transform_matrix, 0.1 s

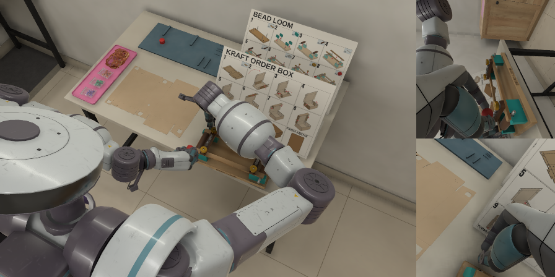R 669 22 846, -26 -1 -97, 97 5 -26, 0, tips 22 46 154, 25 70 155, 9 55 93. L 486 18 931, 80 9 -59, -21 97 -13, 7, tips 24 -39 153, 24 -76 154, 9 -56 79. Base. Camera -41 -398 2068, 45 28 -85, 47 -88 -5
right matrix: -0.051 0.965 -0.257 0.669 0.999 0.050 -0.012 0.022 0.001 -0.257 -0.966 0.846; gripper: 0.000; thumb: 0.022 0.046 0.154; index: 0.025 0.070 0.155; middle: 0.009 0.055 0.093
left matrix: -0.565 -0.205 0.799 0.486 -0.226 0.970 0.089 0.018 -0.793 -0.130 -0.595 0.931; gripper: 0.007; thumb: 0.024 -0.039 0.153; index: 0.024 -0.076 0.154; middle: 0.009 -0.056 0.079
base: 0.000 0.000 0.000

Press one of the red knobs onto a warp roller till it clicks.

right matrix: -0.049 0.966 -0.253 0.669 0.999 0.047 -0.015 0.022 -0.002 -0.253 -0.967 0.837; index: 0.024 0.070 0.154
left matrix: -0.523 -0.105 0.846 0.479 -0.088 0.994 0.069 0.014 -0.848 -0.038 -0.529 0.883; gripper: 0.000; thumb: 0.031 -0.084 0.131; index: 0.032 -0.034 0.132; middle: 0.009 -0.055 0.080
